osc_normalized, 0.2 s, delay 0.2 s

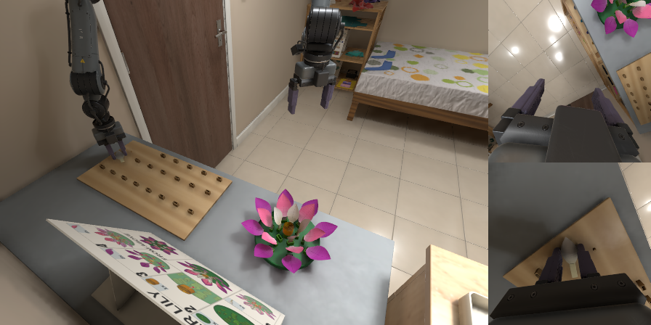R 233 -639 822, 0 -1 -100, -33 95 -1, 31. L 501 -4 1070, 0 0 -100, 0 -100 0, 94. Base. Camera 1059 -342 1421, -72 18 -67, 26 97 -2

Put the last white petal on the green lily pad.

[0.056, 0.027, 0.130, -0.044, -0.024, 0.083, 0.39, 0.000, 0.000, 0.000, 0.000, 0.000, 0.000, -1.00, 0.000, 0.000, 0.000]
